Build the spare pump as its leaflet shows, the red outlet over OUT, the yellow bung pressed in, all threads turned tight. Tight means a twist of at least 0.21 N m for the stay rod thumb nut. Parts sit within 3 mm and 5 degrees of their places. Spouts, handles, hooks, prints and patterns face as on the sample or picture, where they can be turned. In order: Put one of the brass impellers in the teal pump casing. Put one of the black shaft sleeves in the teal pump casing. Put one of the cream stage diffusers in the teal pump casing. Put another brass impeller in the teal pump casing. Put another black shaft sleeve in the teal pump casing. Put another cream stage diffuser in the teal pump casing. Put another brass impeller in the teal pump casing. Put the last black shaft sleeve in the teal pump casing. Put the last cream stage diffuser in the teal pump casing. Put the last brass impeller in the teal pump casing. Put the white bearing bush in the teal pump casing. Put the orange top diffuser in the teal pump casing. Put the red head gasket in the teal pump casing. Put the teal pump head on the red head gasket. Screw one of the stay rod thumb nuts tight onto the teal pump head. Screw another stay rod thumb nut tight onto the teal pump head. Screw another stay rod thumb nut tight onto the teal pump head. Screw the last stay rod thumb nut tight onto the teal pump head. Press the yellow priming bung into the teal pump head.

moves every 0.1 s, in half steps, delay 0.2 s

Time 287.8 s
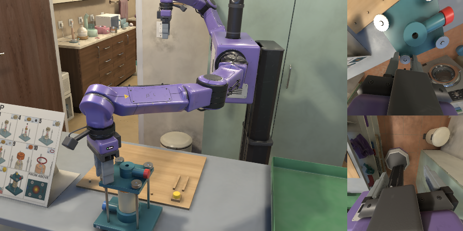C525 R491573657500600500504500600094e546540716 L458628426500600500573500432033e530579468

L500500500500362500500
L500498500500362500500
L500498500500362500500
L500500500500362500500e501504498
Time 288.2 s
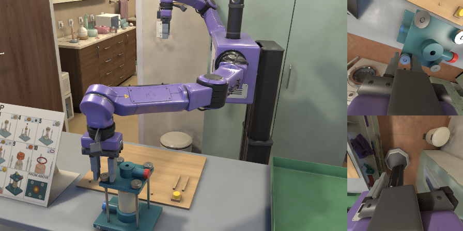C525 R491573657500600500504500600094e546540716 L458628426500600500600500510033e530578468

L500500500500362500500
L502500501500362500500
L500500500500362500500
L500500500500362500500
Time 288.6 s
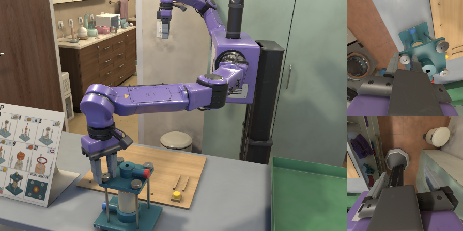C525 R491573656500600500504500600094e546540716 L458628426500600500558500581033e530578468

L500500500502362501500
L502500501502364501500
L502498501502364501500
L500498500500362500500
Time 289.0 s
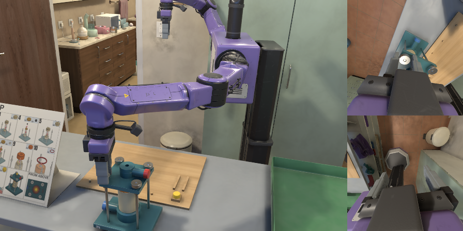C525 R491573657500600500504500600094e546540716 L458628426500600500478500598033e531577468

L500500500500362500500e498502499
L500500500500362500500
L500500500500362500500
L500500500502362501500
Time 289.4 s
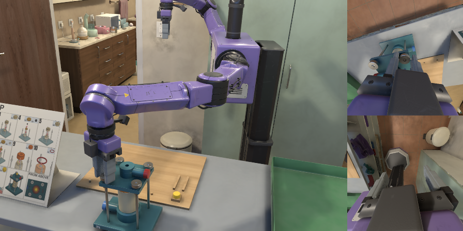C525 R491573657500600500504500600094e546540716 L458628426500600500413500548033e531577468

L500500500502362501500
L502500501502362501500
L500498500500362500500
L500498500500370500500e498502499
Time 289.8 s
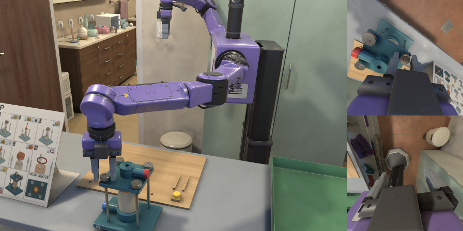C525 R491573657500600500504500600094e546540716 L458628425500600500406500466033e531576468

L500498500500410500500
hold
L500500500500486500500
hold
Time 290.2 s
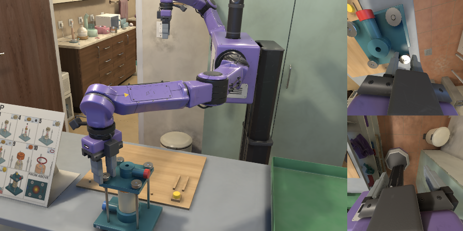C525 R491573657500600500504500600094e546540716 L458628426500600500441500419033e531576468

hold
L499500502500502500467
hold
L500500500
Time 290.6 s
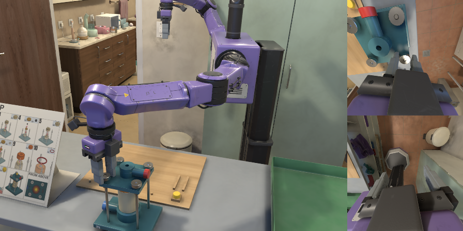C525 R491573657500600500504500600094e546540716 L458628426500600500442500418025e530576468

hold
L500500500500508500500
L500500500500546500500
L500500500500592500500
L500500500500622500500
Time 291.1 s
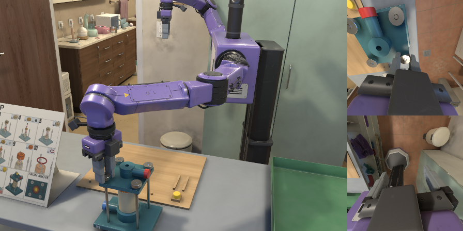C525 R491573657500600500504500600094e546540716 L458628426500600500439500420025e531576468

L500500500500634500500
L500500500500636500500
L500500500500638500500
L500500500500638500500
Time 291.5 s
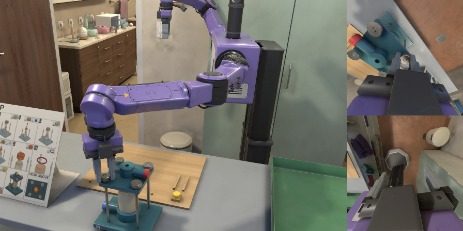C525 R491573657500600500504500600094e546540716 L458628426500600500402500480025e531576468

L500500500500638500500e498508499
L500500500500638500500
L500500500500638500500
L500500500500638500500
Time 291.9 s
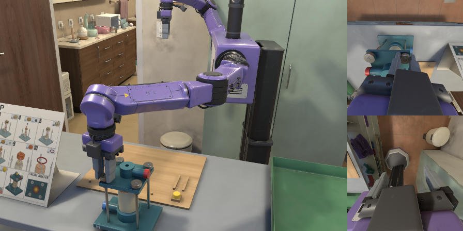C525 R491573657500600500504500600094e546540716 L458628426500600500420500560025e530577468

L499500502500638500500
L499500502499638502500
L499500502499638502500
L499500502500638500500
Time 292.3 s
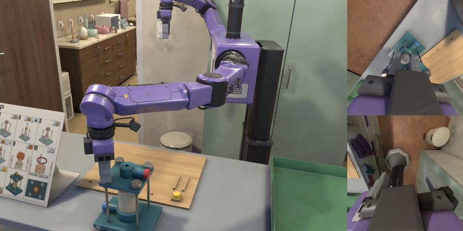C525 R491573657500600500504500600094e546540716 L458628426500600500492500600025e530577468

L499500502500638500500e500508500
L499500502499638502500
L499500502499638502500
L499500502500638500500
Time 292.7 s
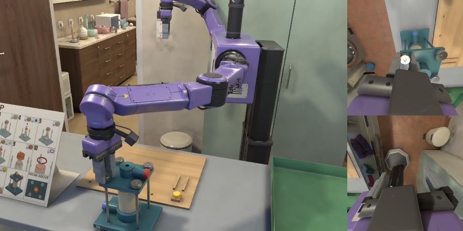C525 R491573656500600500504500600094e546540716 L458628425500600500570500572025e530578468

L499500502500638500500
L499500502500638500500
L499500502500638500500
L499500502500638500500e504510498
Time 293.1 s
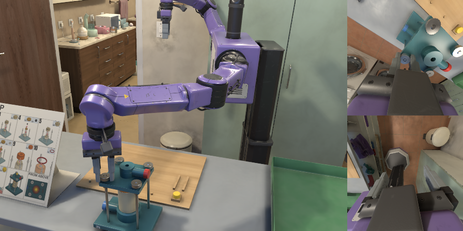C525 R491573656500600500504500600094e546540716 L458628425500600500600500495025e530578468

L499500502500638500500
L500500503500638500500
L502500501500630500500
L502500501500590500500
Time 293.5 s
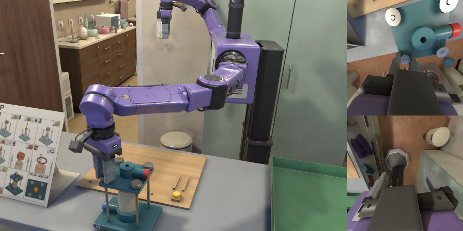C525 R491573656500600500504500600094e546540716 L458628425500600500563500422025e530579468

L502500501500546500500
hold
hold
hold
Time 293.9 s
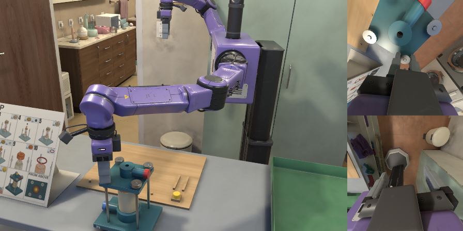C525 R491573656500600500504500600094e546540716 L458628425500600500517500401025e530579468

L500500500500498500510
L500500500500498500508
hold
hold
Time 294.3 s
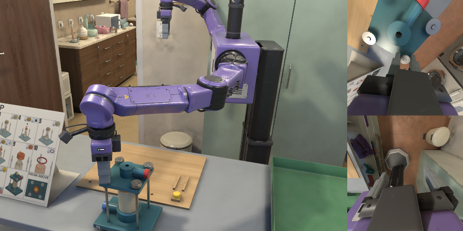C525 R491573656500600500504500600094e546540716 L458628426500600500517500401034e530579468

L500500500500492500500
L502500501500454500500
L502500501500408500500
L500498500500376500500
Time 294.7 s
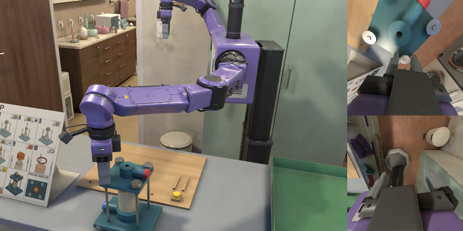C525 R491573656500600500504500600094e546540716 L458628426500600500525500403033e530579468

L500498500500366500500
L499498502500364500500
L500500500500362500500e501504498
L500500500500362500500
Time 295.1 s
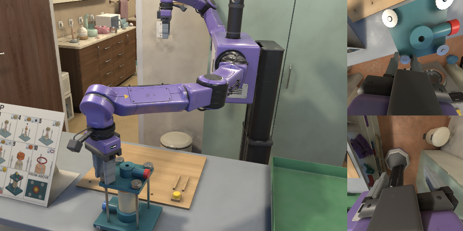C525 R491573657500600500504500600094e546540716 L458628426500600500586500449033e530578468

L500500500500362500500
L500500500500362500500
L500500500500362500500
L502500501500362500500
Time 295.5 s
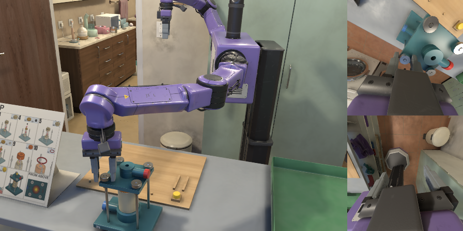C525 R491573656500600500504500600094e546540716 L458628425500600500595500531033e530578468

L500498500500362500500
L500498500500362500500
L500500500500362500500e500500500
L499500502500364500500
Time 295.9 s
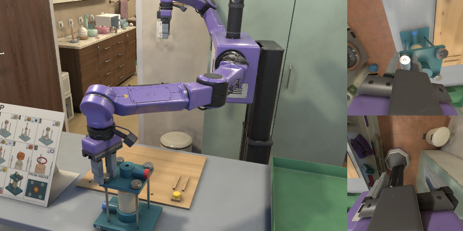C525 R491573657500600500504500600094e546540716 L458628425500600500540500592033e530577468

L502500501500364500500
L500498500500362500500
L502500501500362500500
L500500500500362500500
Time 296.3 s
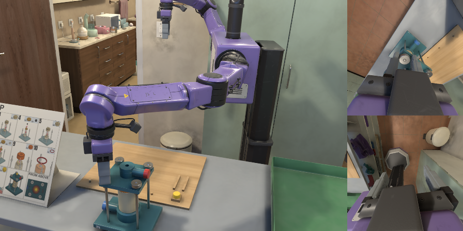C525 R491573657500600500504500600094e546540716 L458628426500600500458500591033e530577468

L500500500500362500500e500502500
L500500500500362500500
L500500500500362500500
L500500500500362500500
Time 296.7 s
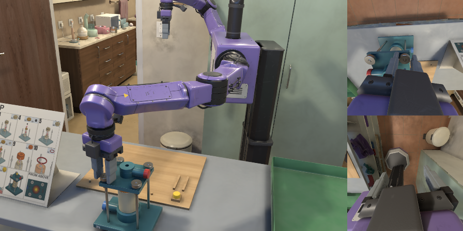C525 R491573657500600500504500600094e546540716 L458628426500600500404500529033e530577468

L499498502499362502500
L502500501500364500500
L502500501500372500500
L500500500500410500500
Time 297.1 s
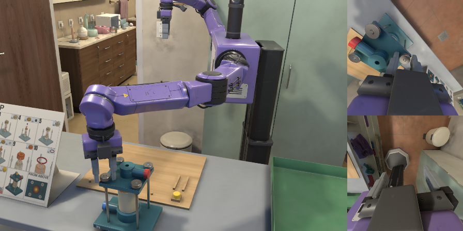C525 R491573657500600500504500600094e546540716 L458628426500600500415500447033e530576468

L500500500499454502500
hold
hold
L500498500500500500500
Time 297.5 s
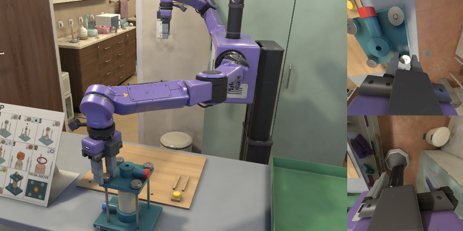C525 R491573657500600500504500600094e546540716 L458628426500600500442500418033e531575468

hold
hold
L500500500500500500467
hold
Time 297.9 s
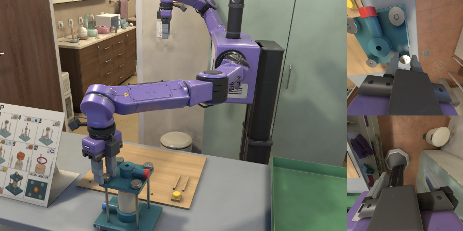C525 R491573657500600500504500600094e546540716 L458628426500600500442500418033e531575468

hold
hold
hold
hold
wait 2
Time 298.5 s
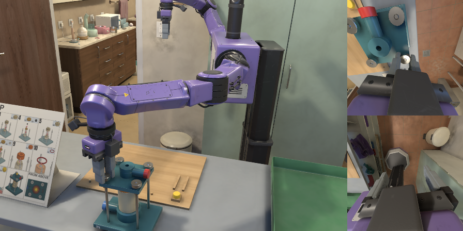C525 R491573657500600500504500600094e546540716 L458628426500600500442500418025e531575468

L500500500500508500500e498508499
L500500500500548500500
L500500500500592500500
L500500500500624500500
L500500500500634500500
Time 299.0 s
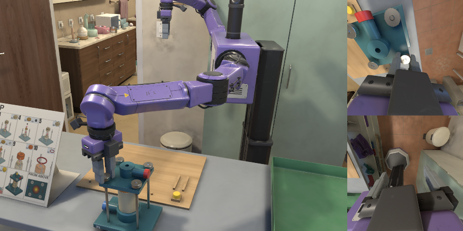C525 R491573657500600500504500600094e546540716 L458628426500600500424500435025e531576468

L500500500500636500500
L500500500500638500500
L500500500500638500500
L500500500500638500500e498508499
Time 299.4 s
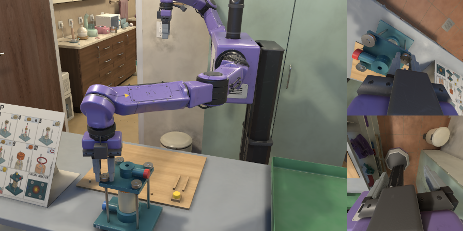C525 R491573657500600500504500600094e546540716 L458628426500600500401500512025e531576468

L500500500500638500500
L500500500500638500500
L500500500500638500500
L500500500500638500500
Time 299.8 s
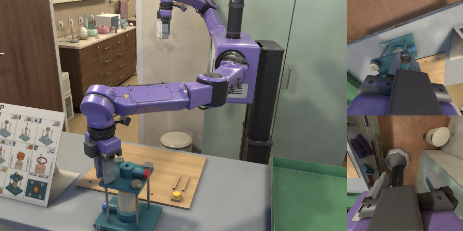C525 R491573656500600500504500600094e546540716 L458628426500600501443500582025e530577468

L499500502499638502500
L499500502499638502500
L499500502499638502500e502508497
L499500502499638502500
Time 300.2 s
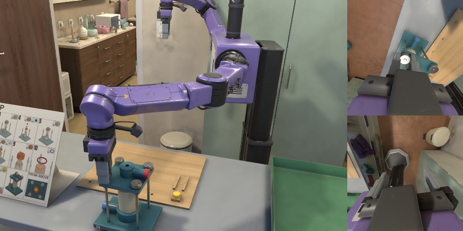C525 R491573656500600500504500600094e546540716 L458628425500600501524499597025e530577468

L499500502499638502500
L499500502499638502500
L499500502499638502500
L499500502499638502500
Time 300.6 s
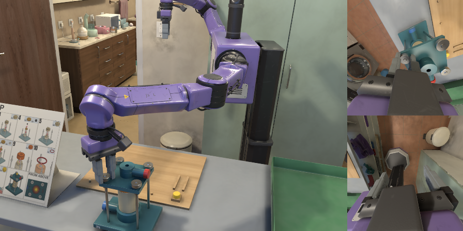C525 R491573656500600500504500600094e546540716 L458628425501600500589499546025e530578468

L499500502499638502500
L499500502500638500500
L499500502502636501500e501510498
L499500502502636501500
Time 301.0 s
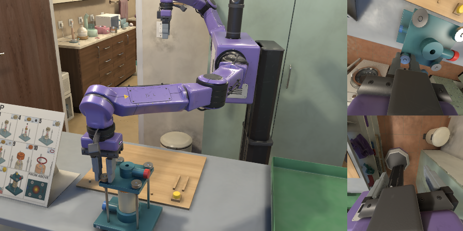C525 R491573656500600500504500600094e546540716 L458628425501600500593499464025e530578468

L500500503502638501500
L500500503502630501500
L502500501502592501500
hold
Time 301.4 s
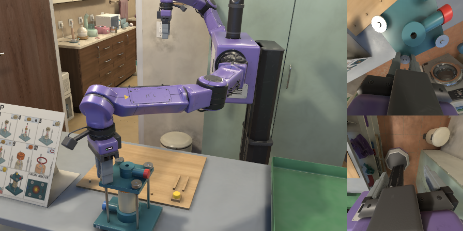C525 R491573656500600500504500600094e546540716 L458628425500600500536500407025e530579468

hold
hold
hold
L500500500500500500510
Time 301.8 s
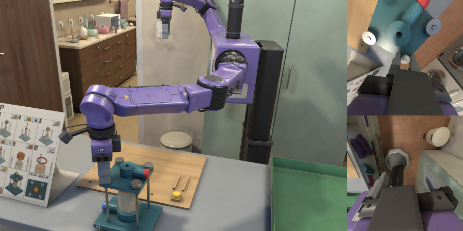C525 R491573656500600500504500600094e546540716 L458628425500600500517500401025e530579468

L499500502500500500508
hold
hold
L500500500500492500500
L502500501500452500500
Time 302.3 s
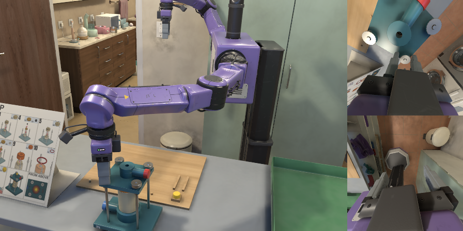C525 R491573657500600500504500600094e546540716 L458628426500600500517500401033e530579468

L502500501500408500500
L500498500502376501500
L500500500502364501500
L500500500500360500500e498500499
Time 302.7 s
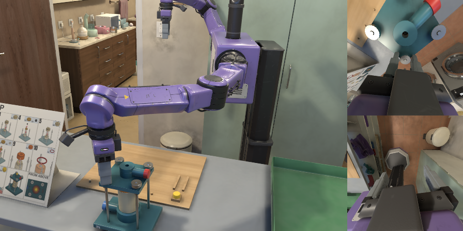C525 R491573657500600500504500600094e546540716 L458628426500600500549500413033e530579468

L500500500500360500500
L500500500500360500500
L500500500500360500500
L502500501500360500500
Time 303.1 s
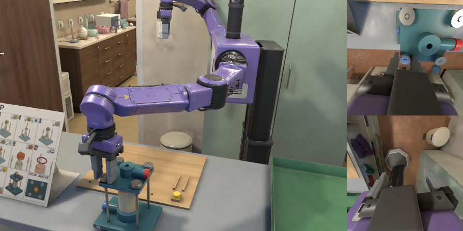C525 R491573656500600500504500600094e546540716 L458628426500600500598500480033e531579468

L500498500500362500500
L500498500500362500500e498502499
L500500500500360500500
L502500501500360500500
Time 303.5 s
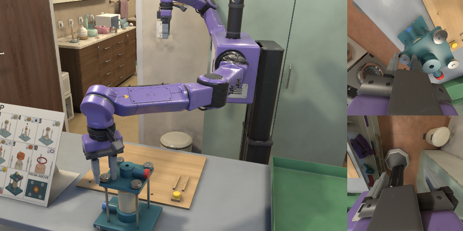C525 R491573657500600500504500600094e546540716 L458628426500600500579500561033e531578468

L500500500502360501500
L500500500502362501500
L500500500502360501500
L500498500500360500500
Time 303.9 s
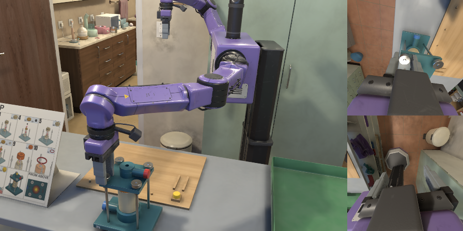C525 R491573656500600500504500600094e546540716 L458628426500600500506500600033e531578468

L500500500501360498500
L500500500501362498500e496502502
L500500500500362500500
L502500501500360500500
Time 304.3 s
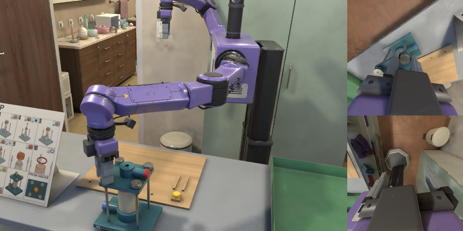C525 R491573657500600500504500600094e546540716 L458628425500600500428500570033e530577468

L502498501500368500500
L502498501500408500500
L500498500500454500500
hold
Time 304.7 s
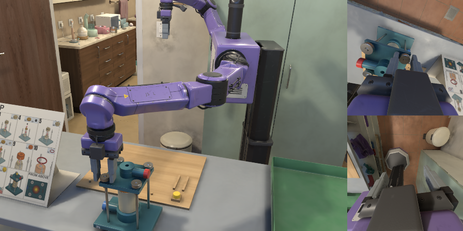C525 R491573656500600500504500600094e546540716 L458628426500600500400500495033e530576468

hold
hold
L500500500500500500467
hold
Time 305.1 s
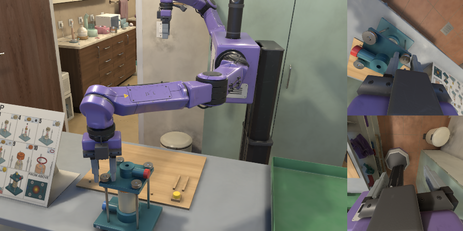C525 R491573657500600500504500600094e546540716 L458628425500600500401500483033e530576468

hold
hold
L499500502500508500500
L499500502500546500500
L499500502500588500500
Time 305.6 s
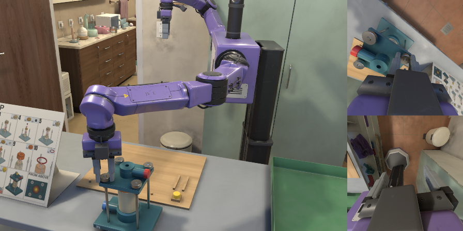C525 R491573657500600500504500600094e546540716 L458628425500600500401500484025e530576468

L499500502500618500500
L499500502500630500500
L500500500500632500500e506510499
L500500500500632500500
